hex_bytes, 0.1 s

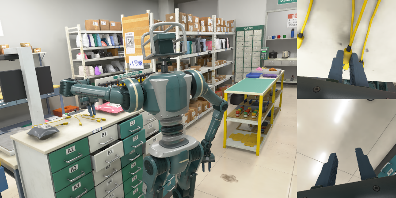R 376 931 1465, 1 100 0, -100 1 -6, 34. L -396 424 1390, 18 96 -21, 76 1 66, 13. Base. Camera 1515, -1 24 97, 100 6 0

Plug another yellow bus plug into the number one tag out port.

800800800800800800B1D83284784C7E97FB797FFF800800800
